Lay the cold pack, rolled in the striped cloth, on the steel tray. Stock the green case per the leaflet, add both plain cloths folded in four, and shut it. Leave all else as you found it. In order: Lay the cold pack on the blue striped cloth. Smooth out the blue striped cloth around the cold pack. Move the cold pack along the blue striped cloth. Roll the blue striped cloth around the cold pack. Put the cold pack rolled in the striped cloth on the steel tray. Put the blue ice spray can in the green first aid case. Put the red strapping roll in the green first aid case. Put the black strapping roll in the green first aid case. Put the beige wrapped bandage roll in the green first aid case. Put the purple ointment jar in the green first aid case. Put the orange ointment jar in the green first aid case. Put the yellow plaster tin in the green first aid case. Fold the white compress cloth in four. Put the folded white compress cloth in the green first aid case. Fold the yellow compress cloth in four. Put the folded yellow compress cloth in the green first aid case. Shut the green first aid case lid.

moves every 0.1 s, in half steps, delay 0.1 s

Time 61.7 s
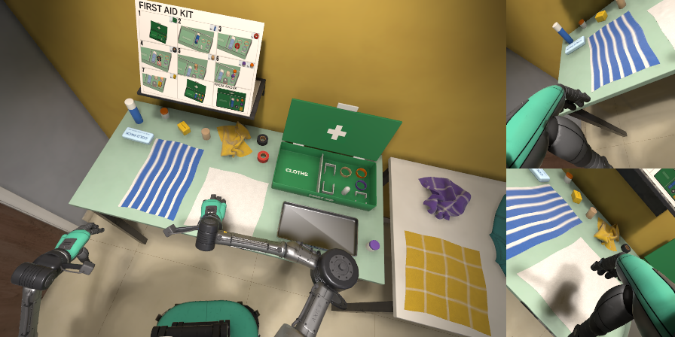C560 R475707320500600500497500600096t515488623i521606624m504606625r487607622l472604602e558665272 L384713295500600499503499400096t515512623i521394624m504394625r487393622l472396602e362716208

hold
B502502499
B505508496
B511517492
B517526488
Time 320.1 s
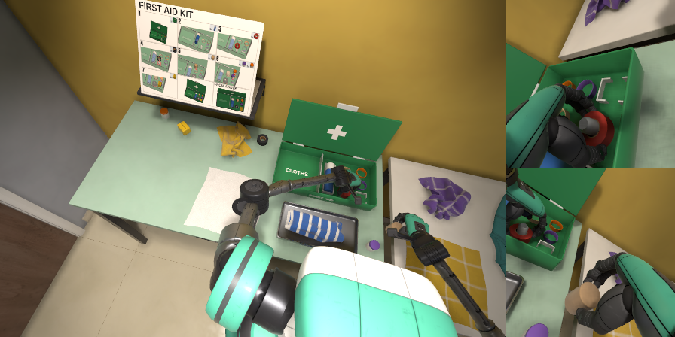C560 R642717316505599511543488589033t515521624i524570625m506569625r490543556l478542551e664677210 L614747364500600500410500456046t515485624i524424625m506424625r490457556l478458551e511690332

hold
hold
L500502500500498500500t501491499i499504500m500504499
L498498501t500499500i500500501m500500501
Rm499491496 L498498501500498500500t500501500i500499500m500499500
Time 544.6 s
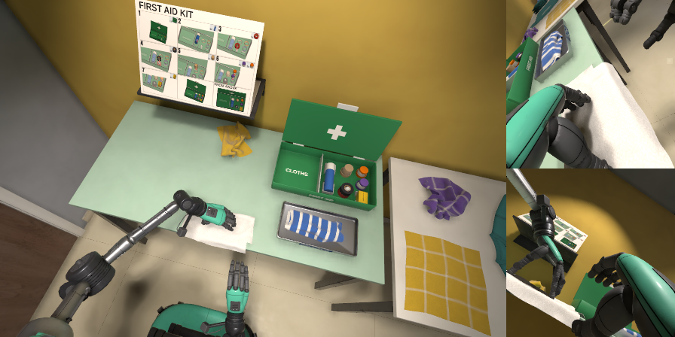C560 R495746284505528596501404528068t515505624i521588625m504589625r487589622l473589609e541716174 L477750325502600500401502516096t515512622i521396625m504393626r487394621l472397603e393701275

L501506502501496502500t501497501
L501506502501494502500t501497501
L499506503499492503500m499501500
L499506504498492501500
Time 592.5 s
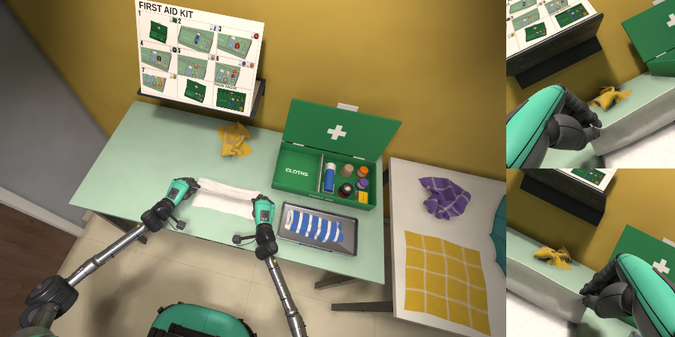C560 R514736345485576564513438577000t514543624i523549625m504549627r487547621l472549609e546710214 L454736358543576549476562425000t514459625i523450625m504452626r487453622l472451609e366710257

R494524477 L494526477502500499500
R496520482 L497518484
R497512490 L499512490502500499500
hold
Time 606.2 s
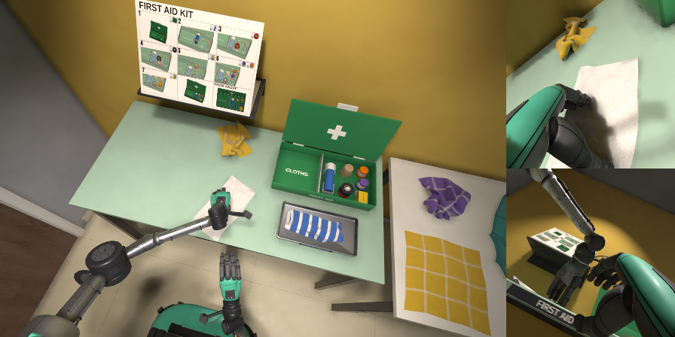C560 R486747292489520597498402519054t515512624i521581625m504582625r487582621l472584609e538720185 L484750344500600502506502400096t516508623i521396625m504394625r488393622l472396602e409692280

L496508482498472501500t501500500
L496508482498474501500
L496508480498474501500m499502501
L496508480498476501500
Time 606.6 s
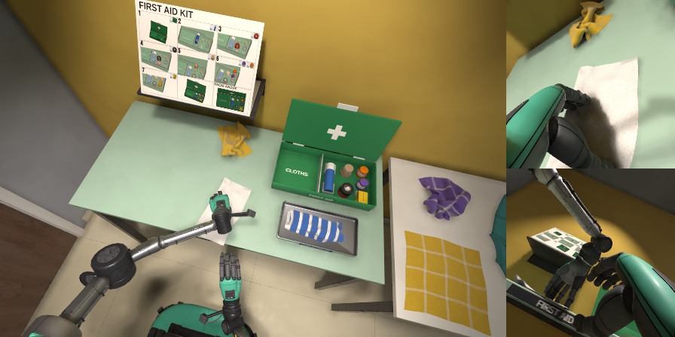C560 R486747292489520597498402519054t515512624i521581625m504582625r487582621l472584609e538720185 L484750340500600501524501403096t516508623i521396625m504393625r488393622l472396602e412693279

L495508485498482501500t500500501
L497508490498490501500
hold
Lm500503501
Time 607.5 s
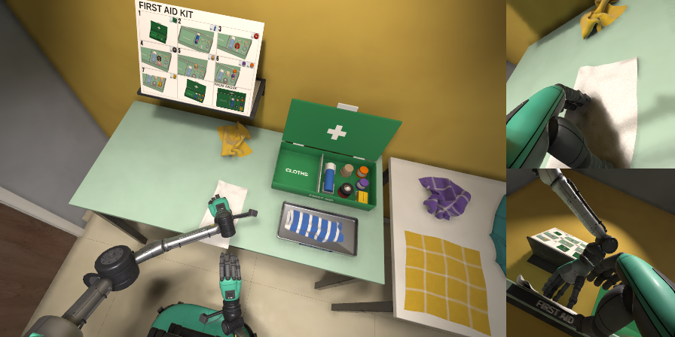C560 R486747292489520597498402519054t515512624i521581625m504582625r487582621l472584609e538719185 L483750338500600502533502406096t516509622i521396625m504393626r488393622l472396602e414693278

hold
hold
hold
hold
hold
Lm500505501
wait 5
Lm500504502
Lt499499501
hold
hold
L500510500t499499500
Lm499504500
Lm500504500
hold
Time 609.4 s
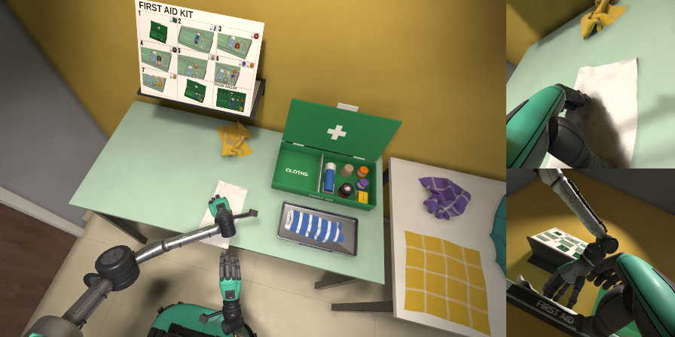C560 R486747292489520597498402519054t515512624i521581625m504582625r487582621l472584609e538720185 L483750339500600502533502406096t515509623i521396625m503394625r488393622l472396602e414693278

hold
hold
hold
hold
Lt500499500
hold
hold
Lt501499500m501503501
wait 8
L497508499
L497508497
L496508493
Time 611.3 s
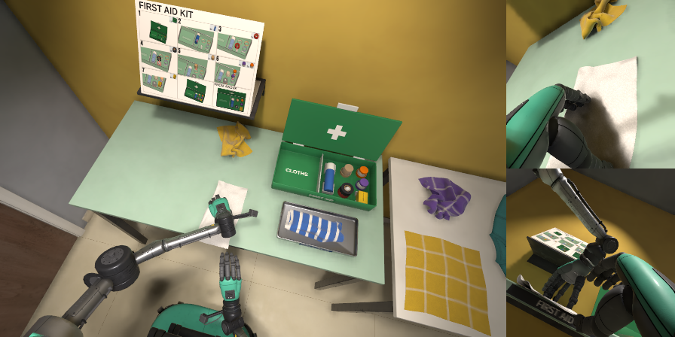C560 R486747292489520597498402519054t515512624i521581625m504582625r487582621l472584609e538720185 L483750338500600502533502406096t516508622i521396625m504393625r488393622l472396602e414693278

L498508492
L498508492
L497508490
L496508493
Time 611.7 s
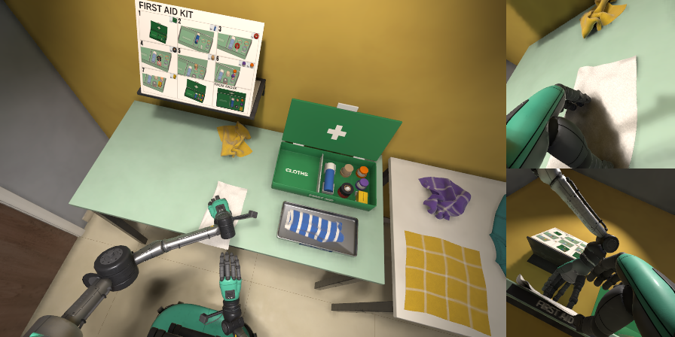C560 R486747292489520597498402519054t515512624i521581625m504582625r487582621l472584609e538719185 L483750337500600502533502406096t516508622i521396625m505393625r488393622l472396602e413694278

hold
Lm499504501
hold
hold
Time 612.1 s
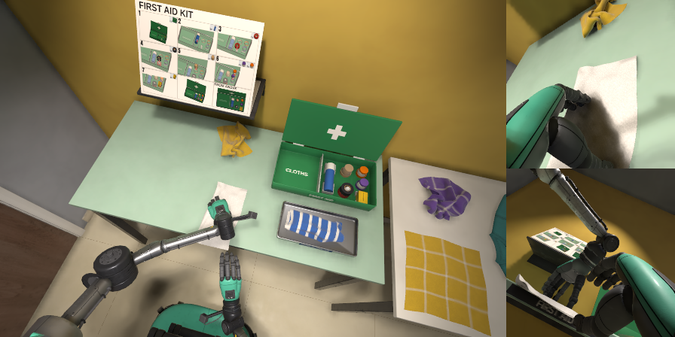C560 R486747292489520597498402519054t515512624i521581625m504582625r487582621l472584609e538719185 L483750337500600502533502406096t516508622i521396625m505394625r488393622l472396602e413694278

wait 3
Lm499504500
hold
hold
Lt499500500m499502501
hold
Lm499501501
hold
hold
R499500503 L497498499t499493503i500502500m500504500r500502500l500501501
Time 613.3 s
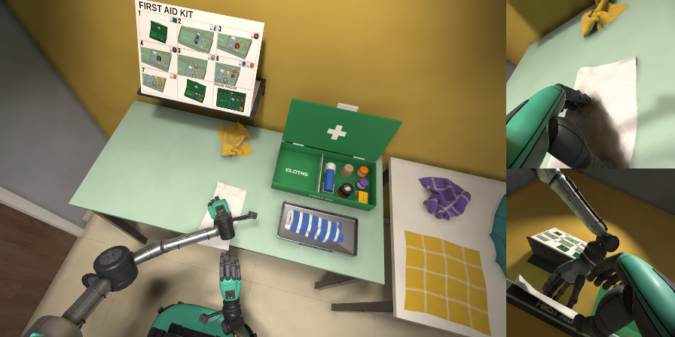C560 R486747292489520597498402519054t515512624i521581625m504582625r487582621l472584609e538719185 L483750337500600502533502406096t516508622i521396625m504395625r488393622l472396602e413694278

R499502503500498500500 L497486499501502502500t499485502i500507500m500508500r500508500l500505503
R497502505 L495466497503506501500t499483501i500511500m501512500r500512500l500508505
R497504505502498499500 L492448496505510503500t500489500m500512500r500512500l500509504
R495504504 L487446492509514503500t500493499i500509499m500512500r500512500l500509504
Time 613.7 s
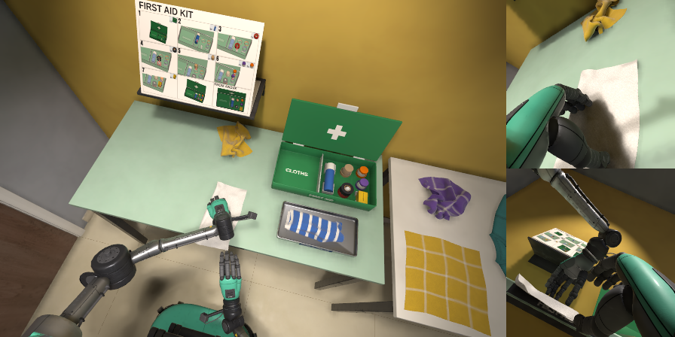C560 R485747293488519597498402519054t515512624i521581625m504582625r487582621l472584609e538720186 L482744336499600504529504404070t515492624i521407625m504406625r488405622l472404606e409693279

R496504506500498500500 L479452486513518502500t500498500i500511500m500512500r500512500l500507503
R496504508500496500500 L469458476513520502500t500498500i500506500m500505500r500505500l500510502
R496504508 L458462469513522502500t500499500i500505500m500505500r500505500l500507501e425494508
R497504505500498500500 L453466465514522504500t501490500i500504500m500501500r500503500l500505500e420492505
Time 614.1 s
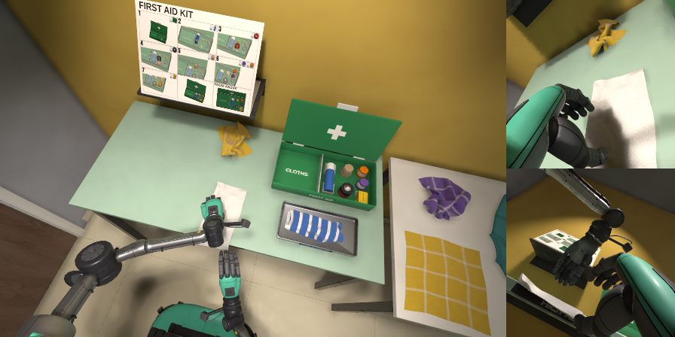C560 R484748295486519597497402518054t515512624i521581625m504582625r487582621l472584609e537720188 L476734332499599514515514402058t515489624i521416625m504416625r488415622l472415610e396692281

R497504505500498500500 L450470462516522503500t500499500i500502500m500502500r500502500l500500499e420492499
R497504505 L453480459517520501500t500494500i500504500m500503500r500501500l500501500
R496502508503498501500 L454486456519518500500t500504500i500499500m500501500r500501500
R498504507502496499500 L453490454523518501500t500503500i500499500
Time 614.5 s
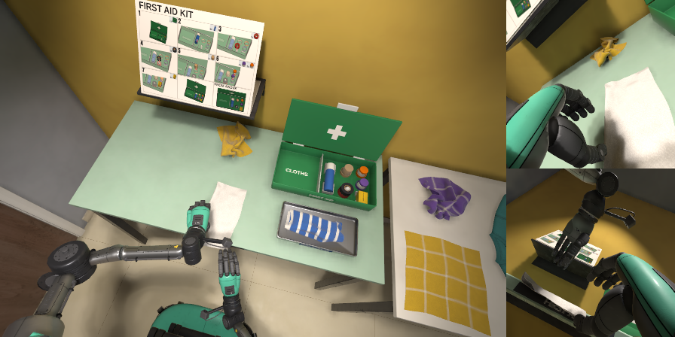C560 R484749296485518597497402518054t515512624i521581625m504582625r487582621l472584609e537721189 L466729324501596528500528404049t515484624i521420625m504419625r488417622l472416609e379691280

R500502506500496500500 L452492450525516500500
R499502504 L455496447527514498500
R498502507500498500500 L460498448527514498500e441494475
R498502507 L470500453528512497500e455496479
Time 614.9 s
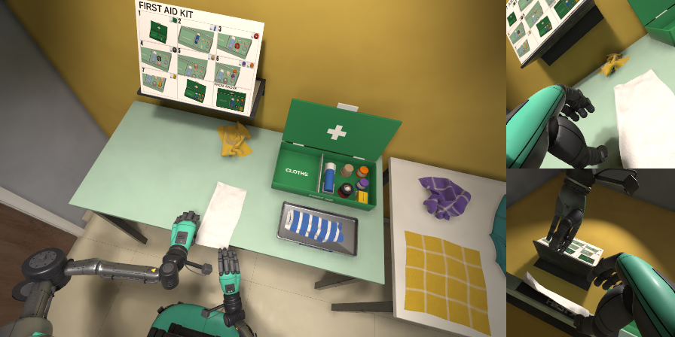C560 R483750297483518597497402518054t515512624i521581625m504582625r487582621l472584609e537721191 L457727315505590543491544411054t515487624i521418625m504419625r488418622l472417609e368691275

R500502506500498500500 L481506456530510496500
R500502506500498500500 L488514458530506496500
R500500506502498499500 L493520460532504496500
R498500507502498499500 L494528464534502493500
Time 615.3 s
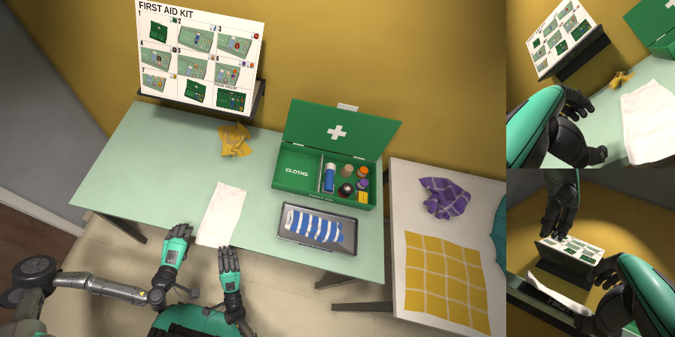C560 R483750299481517597496401517054t515512624i521581625m504582625r487582621l472584609e536721193 L453729305511576564487565425054t515488624i521418625m504419625r488418622l472417609e361694270

R498500507500498500500 L497534465535502493500
R501500508 L498536473534502493500
R501500508500498500500 L500536481534504493500e520524491
R501500508 L503536489531512492500
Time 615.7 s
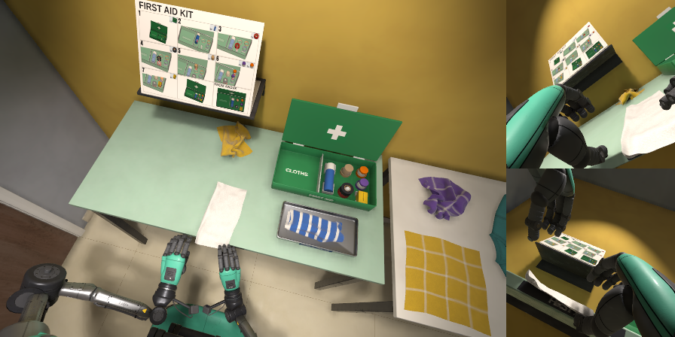C560 R483750300480517596496401517054t515512624i521581625m504582625r487582621l472584609e536721194 L453735300516557581489582444054t515488624i521418625m504419625r488418622l472417609e364700266

R500500506 L503534495527518491500
R500500506500498500500 L502536499523522493500
R501500508 L502536499523524493500
R501500508 L504536499522524491500
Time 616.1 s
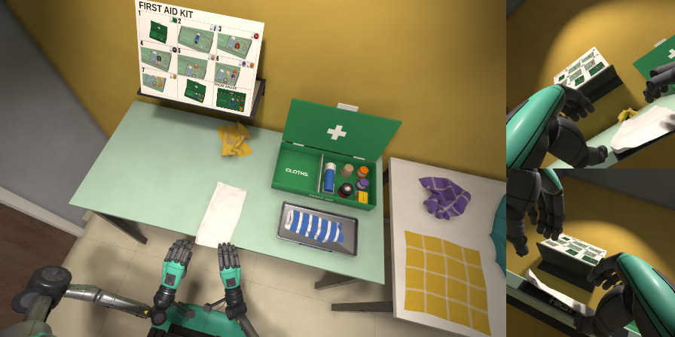C560 R483750302479517596496401516054t515512624i521581625m504582625r487582621l472584609e536721196 L454742299532539586488592463054t515488624i521418625m504419625r488418622l472417609e365702265

R501500508 L504534501522524491500
R501500508 L506530504520526491500
R502500508500498500500 L506524511517526494500
R502500508 L509518535513528494500e519492519
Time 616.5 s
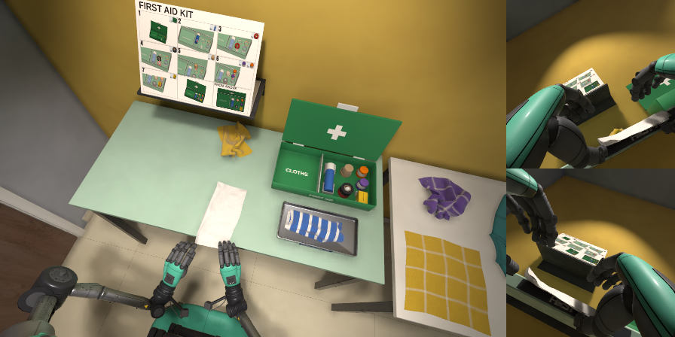C560 R483750304478517596496401516054t515512624i521581625m504582625r487582621l472584609e536721197 L456748300550523583488597480054t515488624i521418625m504419625r488418622l472417609e368703266

R502500508 L513514553507528496500e523486524
R500500506 L514508550503522497500e519488519
R499498504 L509504533502512499500e512494511
L503502516
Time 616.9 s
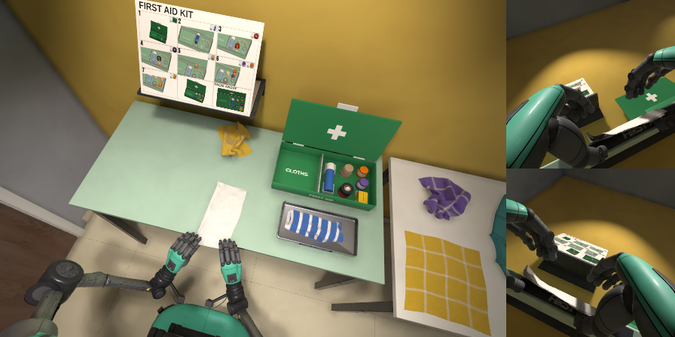C560 R483751305478517596496401516054t515512624i521581625m504582625r487582621l472584609e536721198 L459750309563518575488598486054t515488624i521418625m504419625r488418622l472417609e372701269

R500498500500498500500 L499500504500502500500
L500498500
hold
hold
hold
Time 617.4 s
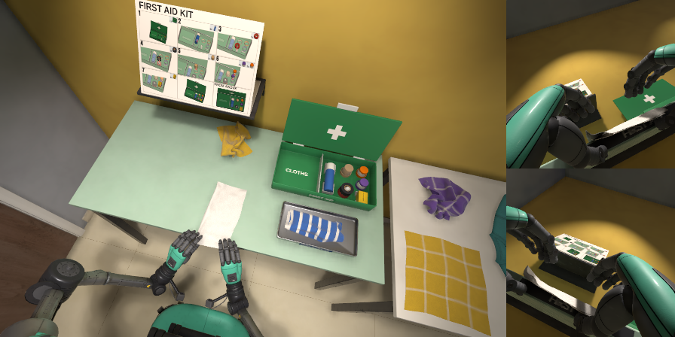C560 R483750305477517596496401516054t515512624i521581625m504582625r487582621l472584609e536721198 L459750310564518574488598486054t515488624i521418625m504419625r488418622l472417609e372701270

Rt500506501i500495501m500495500r500495500l501496500 L500502500t500495500i500505500m500505500r500505500l500504500
R500502500
Rt500505500i500495500m500495500r500495500l500496500 L500502500t500495500i500505500m500505500r500505500l500504500
Rt500504500i500494500m500495500r500495500l500496500 L501502502t500496500i500505500m500505500r500505500l500504500
Rt500504500i500494500m500495500r500495500 Lt500496500i500505500m500505500r500505500l500504500
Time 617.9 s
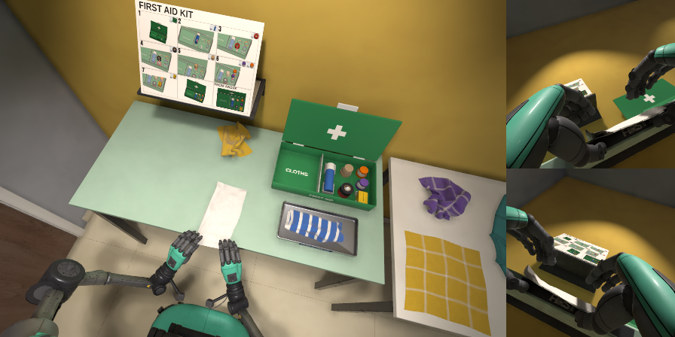C560 R483751305477517596496401516042t515518624i521575625m504575625r487576621l472579609e536721198 L459751310564518574488598486043t515482624i521424625m504425625r488424622l472422609e372702270

Rt500504500m500495500r500495500l500496500 Lt500496500i500505500m500505500r500505500l500504500
Rt500504500i500494500m500495500r500495500l500496500 L500502500t500496500i500505500m500505500r500505500l500505500
Rt500505500i500494500m500495500r500495500l500496500 Lt500496500i500505500m500505500r500505500l500505500
Rt500505500i500494500m500495500r500495500l500496500 Lt500496500i500505500m500505500r500505500l501505500
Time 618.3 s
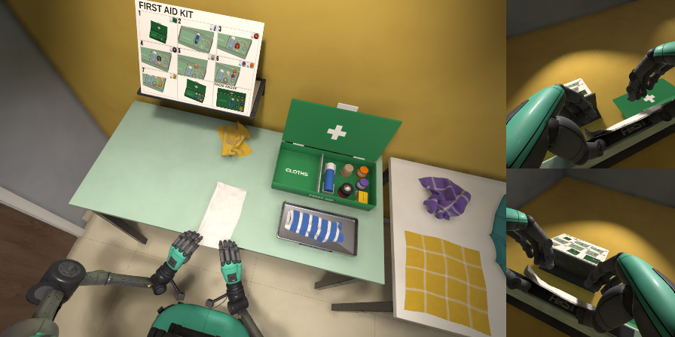C560 R483751305477517596496401516030t515523625i521567626m504569625r487570621l472574609e536721198 L459751310564518574488598486032t515478624i521431625m504431625r488431622l472428609e373702270

Rt500505500i500494500m500495500r500495500l500496500 Lt500495500i500505500m500505500r500505500l501505500
Rt500505500i500494500m500495500r500495500l500495500 Lt500495500i500505500m500505500r500505500l500505500
Rt500505500i500494500m500495500r500495500l500495500 Lt499495500i500505500m500505500r500505500l500505500
Rt500505500i500494500m500495500r500495500l500495500 Lt499495500i500505500m500505500r500505500l500505500
